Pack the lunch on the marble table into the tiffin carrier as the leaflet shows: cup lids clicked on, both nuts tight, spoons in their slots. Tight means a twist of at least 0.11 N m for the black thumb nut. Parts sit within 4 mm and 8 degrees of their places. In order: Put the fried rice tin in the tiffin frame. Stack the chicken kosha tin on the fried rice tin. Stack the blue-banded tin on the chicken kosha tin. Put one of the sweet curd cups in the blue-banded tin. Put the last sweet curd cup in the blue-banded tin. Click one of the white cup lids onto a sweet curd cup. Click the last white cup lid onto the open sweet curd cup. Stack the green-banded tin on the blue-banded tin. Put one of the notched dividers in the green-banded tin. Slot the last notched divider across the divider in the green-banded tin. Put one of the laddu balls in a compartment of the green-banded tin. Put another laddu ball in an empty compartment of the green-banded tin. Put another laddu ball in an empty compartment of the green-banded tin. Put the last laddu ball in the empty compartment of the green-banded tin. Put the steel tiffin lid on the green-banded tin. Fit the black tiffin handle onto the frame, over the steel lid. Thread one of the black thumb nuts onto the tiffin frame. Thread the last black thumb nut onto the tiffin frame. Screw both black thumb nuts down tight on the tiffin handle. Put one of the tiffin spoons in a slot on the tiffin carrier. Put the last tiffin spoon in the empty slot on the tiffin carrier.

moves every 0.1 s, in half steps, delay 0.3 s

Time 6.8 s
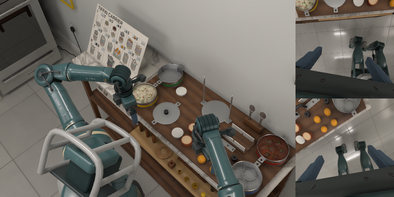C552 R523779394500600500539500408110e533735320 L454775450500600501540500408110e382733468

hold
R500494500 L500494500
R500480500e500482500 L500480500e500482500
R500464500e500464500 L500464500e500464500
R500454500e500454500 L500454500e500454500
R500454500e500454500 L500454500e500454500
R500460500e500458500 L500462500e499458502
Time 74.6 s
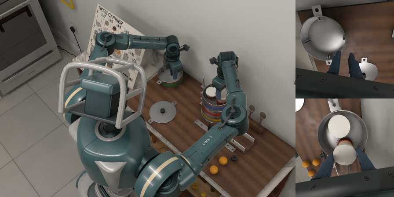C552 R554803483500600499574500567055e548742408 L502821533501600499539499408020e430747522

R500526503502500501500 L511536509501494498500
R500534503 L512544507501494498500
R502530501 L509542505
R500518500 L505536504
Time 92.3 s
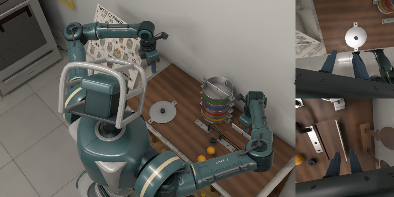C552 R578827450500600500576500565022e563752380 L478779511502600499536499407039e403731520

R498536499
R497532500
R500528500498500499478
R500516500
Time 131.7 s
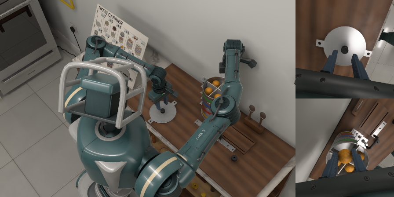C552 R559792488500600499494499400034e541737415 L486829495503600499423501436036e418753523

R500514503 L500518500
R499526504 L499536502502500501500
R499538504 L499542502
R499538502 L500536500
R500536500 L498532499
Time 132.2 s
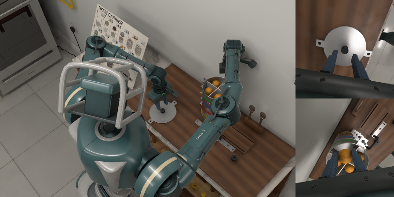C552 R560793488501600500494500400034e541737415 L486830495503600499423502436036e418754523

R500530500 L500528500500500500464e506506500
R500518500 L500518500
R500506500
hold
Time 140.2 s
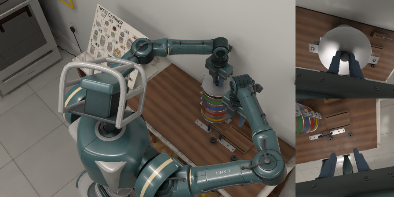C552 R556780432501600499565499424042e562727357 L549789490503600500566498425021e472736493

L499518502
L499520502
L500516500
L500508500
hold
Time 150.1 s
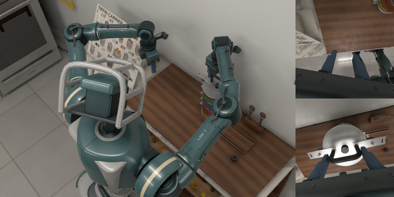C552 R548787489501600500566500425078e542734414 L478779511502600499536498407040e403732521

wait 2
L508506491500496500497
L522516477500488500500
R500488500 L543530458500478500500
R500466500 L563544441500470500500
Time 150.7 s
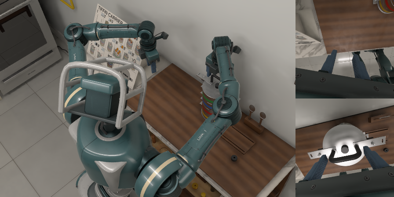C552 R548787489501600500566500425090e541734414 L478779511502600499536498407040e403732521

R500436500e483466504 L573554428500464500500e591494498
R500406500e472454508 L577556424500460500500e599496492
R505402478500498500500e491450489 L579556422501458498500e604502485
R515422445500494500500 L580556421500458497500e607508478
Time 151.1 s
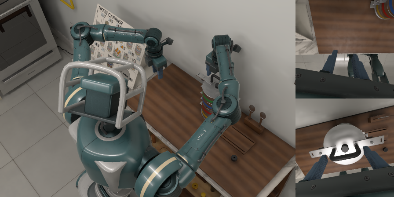C552 R548784489501600500566500425090e541733414 L486785503502600499549498413037e412732521

R527454413500492500460 L581556422498460499500e605512471
R532480394500490500460 L581556422498460499500
R533498384499488502460 L579558422501458498500
R534502382499486502461 L579556422500458497500
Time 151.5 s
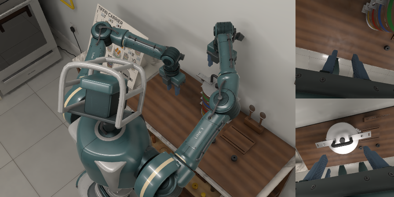C552 R549766484501600500568500426090e540723410 L502797487502600500572498431037e434732518

R534502382497486500500e547502385 L581556422500460497500e596530439
R534502382498488499500e534504385 L581556422498460499500e594532432
R532502381499488502500e527510384 L581556422498460499500e586538423
R535504381499488502500e520518386 L577556424501460498500e578544419
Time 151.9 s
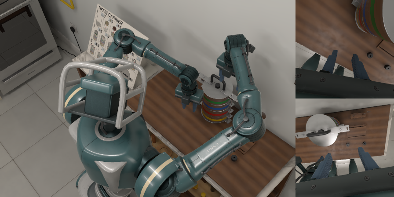C552 R556763461501600501574500432061e555721386 L518809470502600499589498455037e456737509

R534502382497486500500e512520390 L564552439501466498500e558540428
R534502382498486499500e503524390 L541548461500478497500
R533506384499486502500e495530394 L521536484500490497500
R533514386499486502500e489532399 L508518496
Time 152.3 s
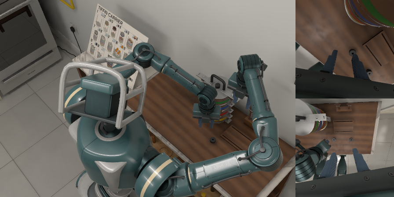C552 R563764436500600501579500439040e560723362 L535821454502600499598498483037e474745493

R528530401497490500500e487538413
R521552429498494499500e489540433
R512564458
R507560480500498500500
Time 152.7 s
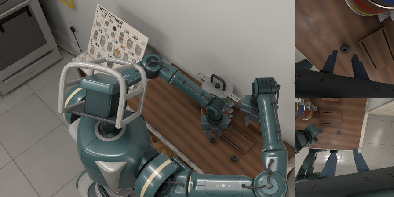C552 R569765412500600501585500448040e559729339 L540829448502600500600498493037e479750486

R502542494
R500520500
hold
hold
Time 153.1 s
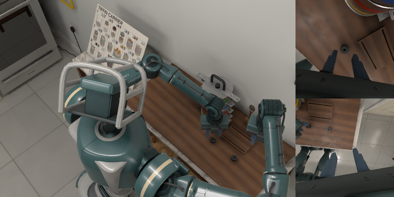C552 R572776401500600500587500451040e557737329 L541828448503600500600497493037e479750486

L498518499
L498536499499500502500
L498542499
L500536500
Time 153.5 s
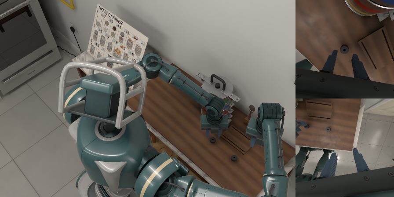C552 R572779401500600500587500451040e557738328 L541828449503600500600497493037e479750486

L500532500
L500528500498500499463
L500516500
hold
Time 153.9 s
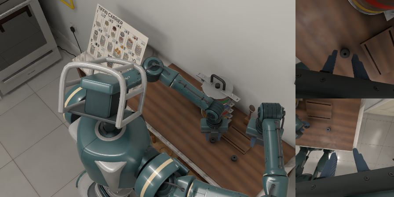C552 R572779401500600500587500451040e557737328 L540836448502600499600498493037e479755485

hold
hold
hold
L500478500
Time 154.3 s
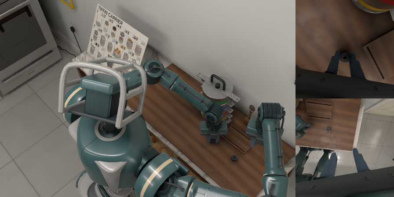C552 R572779401500600500587500451040e557737328 L540840448502600498600498493024e479758485

L502452501e500466506
Re500498500 L502420501e495446509
R500502500500498500497 L500400500
R498512506500486500500 L500384500
R494528510498470499500 L499386502502498501500
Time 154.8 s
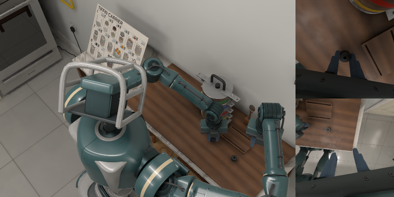C552 R572779401500600500587500451040e557738328 L541835448503600498600497493024e479754485

R489540519498450499500 L502382501e490434499
R487552525500436500500 L500382500e491436495
R485558527500430500500 L500382500e490442494
R484560528500428500500 L500382503e489446491
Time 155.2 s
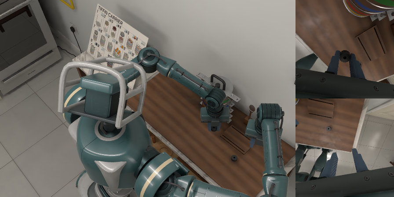C552 R572782402500600500592500460037e558738329 L540812448503600499600497493024e477742488

R484558528498428499500 L500386516e485446493
R484558528498428499500 L497396534
R484560528500428500500 L495424569
R484560528501428498500e509514526 L491456597499502502500
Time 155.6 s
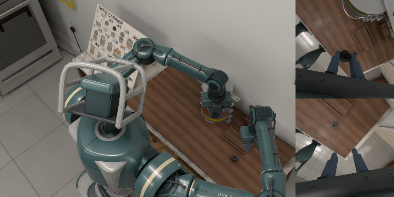C552 R569793408500600500600500508037e560741333 L540787448503600499600497493024e474729487

R486558530501428498500e508510528 L490482614
R484558528500428500500 L489496619
R485558527500428500500 L489502619502502501500e469510537
R485558527500428500500 L489500619e473504532
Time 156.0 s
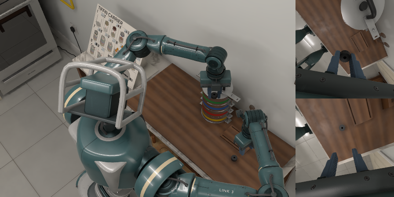C552 R565806413500600500582500557037e562744339 L539770461502600498600497493024e469723491

R485558527501428498500 L487502617
R487558525500434500500 L490508612500502500500
R490552518500454500500 L493532583
R495544509500476500500 L496556551
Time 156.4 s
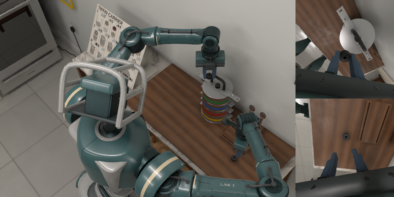C552 R562818419500600500542500591037e564747346 L537769486502600498600498491024e463725499

R497524503 L498564521
R500508500 L498552506
L500530500
hold
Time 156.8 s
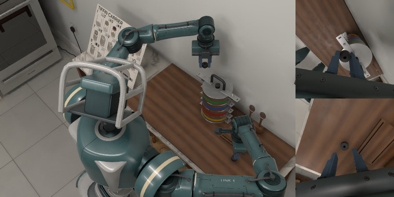C552 R560829423500600499508501600037e565752352 L535776505502600498600498491024e460730503

R500500500
hold
hold
hold
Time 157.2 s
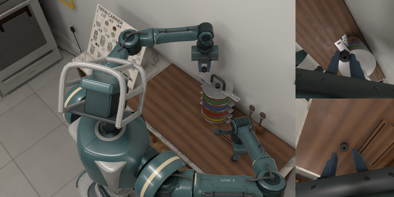C552 R560830423500600500508500600037e565752352 L535783506502600499600498491024e460734505

R498516499 L500506494500502500500
R497534500 L499514492498502499500e495500503
R497540500 L500520494498502499500
R500536500 L498518499
R500532500501500498500
R500528500501500498463 L500504500
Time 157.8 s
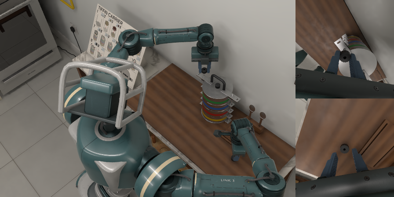C552 R560834423500600500508500600037e565754353 L535784504502600498599497490024e459734505

R500516500
R500506500
R500500500
hold
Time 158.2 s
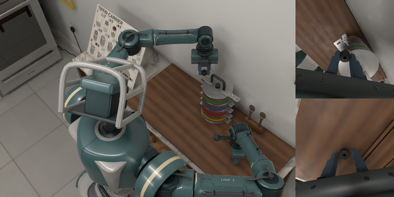C552 R559841423500600500508500600034e565757354 L535787504503600498599497489024e459734506

hold
L499502502
L499506502
L499510502
L499512502
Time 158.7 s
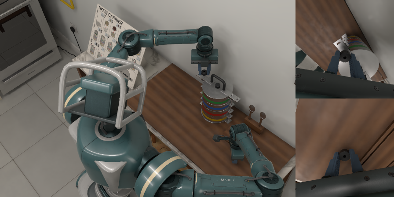C552 R559841423501600500508500600025e565757354 L535787504503600498599497489024e459735506

L499516502
L502500501
L500500500
hold
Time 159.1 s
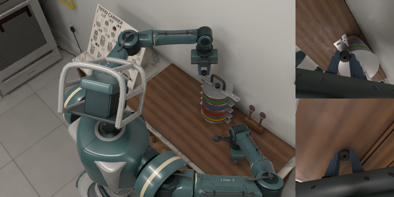C552 R559841423501600500508500600025e565757354 L535787504503600498599496489024e459735506

hold
hold
hold
L500502500
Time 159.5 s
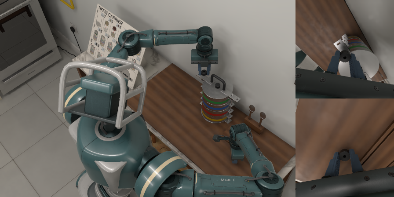C552 R559841423501600500508500600025e565757354 L535787504503600498599497489024e459735506

L500504500
L500506500
hold
L500508500
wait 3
L502510501
L501508498
L498508499
hold
L497510500
hold
L497508503
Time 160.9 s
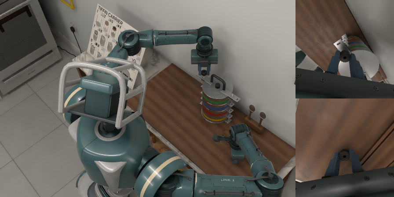C552 R559841423501600500508500600025e565757354 L535787504503600498599497489024e459735506

hold
L500510503
hold
L502508504
hold
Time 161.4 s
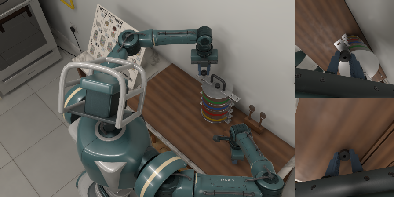C552 R559841423501600500508500600025e565757354 L535787504503600498599496489024e459735506

L503510503
L503510500
L503508500
L503508497
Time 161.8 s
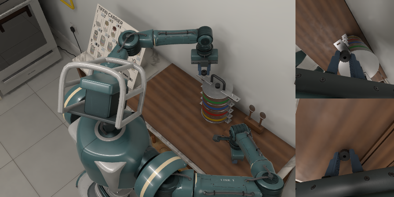C552 R559841423501600500508500600025e565757354 L535787505503600498599497489024e459735506

hold
L501508496
L500508494
L497504500
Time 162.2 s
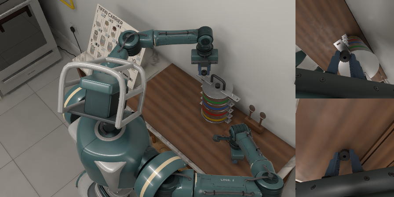C552 R559841423501600500508500600025e565757354 L535787504502600498599497489024e459735506

L499502502
L502504501
L502506501
L500508500
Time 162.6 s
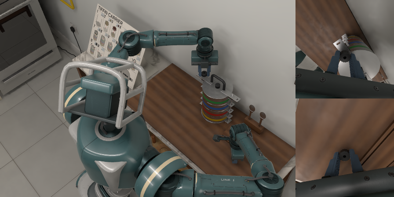C552 R559841423501600500508500600025e565757354 L535788504503600498599497489024e459736506

L500508500
L500508500
L500508500
L500510500
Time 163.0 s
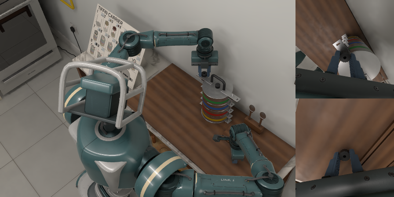C552 R559841423501600500508500600025e565757354 L535790504503600498599497489024e459736506

L500512500
L500512500500500503500
hold
L500510500
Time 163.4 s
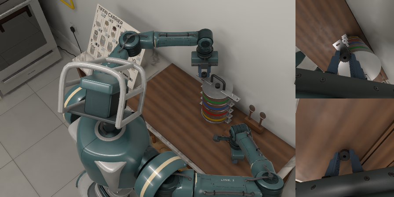C552 R559841423501600500508500600025e565757354 L535790504502600498599497489024e459737506

hold
L499510502
L502500501500500500500
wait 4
R500480500
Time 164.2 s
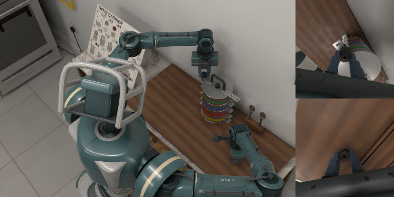C552 R559841423501600500508500600025e565757354 L535790504502600498599498489024e460737506

R499454502
R499422510
R500404521
R499396541500498500500
R499402560499496502500e501456545
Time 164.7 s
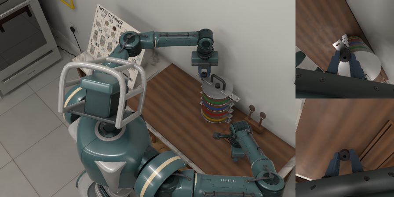C552 R559835423501600500508500600025e565755353 L535790504502600498599498489024e460737506

R499412575499496502500e499458567
R500422587500496500500e494464579
R499426591
R501428592500496500500
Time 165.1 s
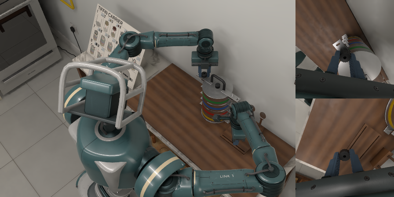C552 R559814433500600500506500600025e565747358 L535790504502600498599498489024e460737506

R501426592500496500500
R501428592500496500500
R501430589501496498500
R500438584
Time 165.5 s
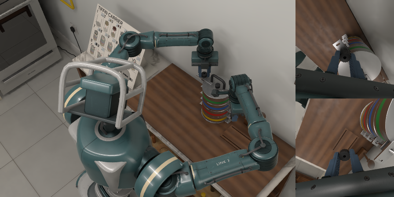C552 R560798452500600500504500600025e563740375 L535790504502600498599498489024e460737506

R500466562501498498500
R501496540
R503510518
R502506507500500500500
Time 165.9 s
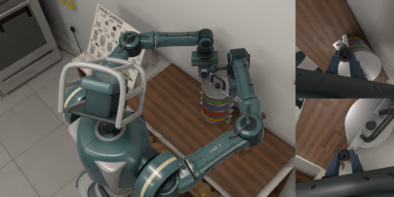C552 R560784471500600500501500600025e556735394 L535790504502600498599498489024e460737506

Re497492500
hold
hold
R507506498
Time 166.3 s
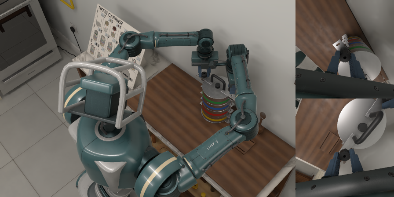C552 R560785474500600500501500600025e553735399 L535790504502600498599498489024e460737506

R513514500500498500500
R513520500
R504520501
hold
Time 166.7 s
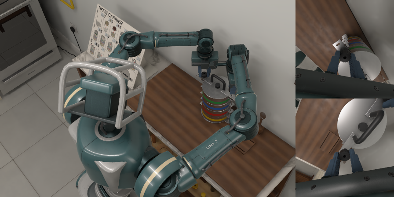C552 R561786474501600500501500600025e553735399 L535790504502600498599498489024e460737506

R500504500
hold
hold
R500502500
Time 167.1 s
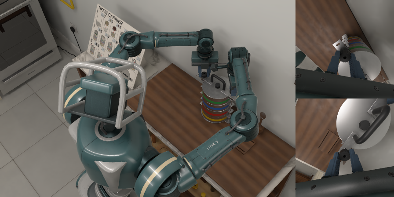C552 R562789474501600500500500600025e553736399 L535790504502600498599498489024e460737506

R502506501
R502510501
R500512503
R499512502
R500512500
R500512500
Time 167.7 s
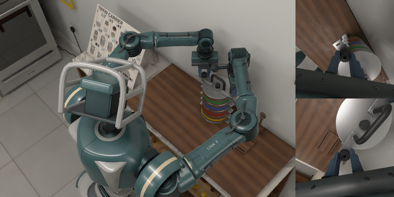C552 R562790474501600500500500600025e553737399 L535790504502600498599498489024e460737506

R500512500
R500510500
R500500500
hold
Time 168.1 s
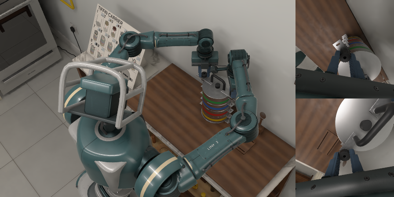C552 R562792474501600500500500600025e553738399 L535790504502600498599498489024e460737506

hold
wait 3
R500500500500508500500 L500500500500508500500
R500500500500550503500 L500500500501548498500
R499500502500594503500 L502500501501592498500
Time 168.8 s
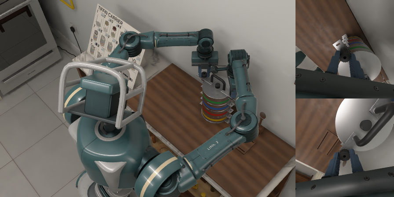C552 R562792474501600500500500600025e554738399 L535790504502600498599498489024e460737506

R499502502500618503500e497494503 L502500501501614498500e499504502
R500502503500622503500 L502500501503620497500
R500502503500622503500 L503500500503622497500
R502502501499620502500e496492502 L503500500501622498500e499504502
